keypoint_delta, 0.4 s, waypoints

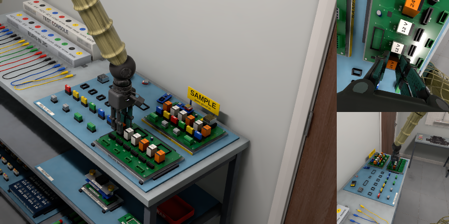R -100 1081 1507, -1 100 -1, -72 -1 -69, 27. Base. Camera 1147, 3 56 83, 100 -6 0

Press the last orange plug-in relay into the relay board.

R501498500507499509492499495 B500500500
